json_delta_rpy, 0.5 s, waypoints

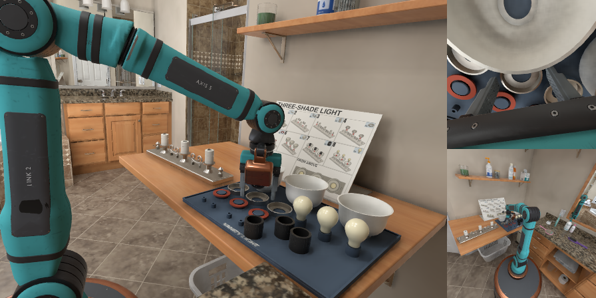R 597 37 832, 0 0 -100, 90 -43 0, 77. Base. Camera 299 -630 1156, 26 93 -26, 96 -26 5

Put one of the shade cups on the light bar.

{"arm": {"position": {"x": -0.1, "y": 0.6, "z": -8.6}}}
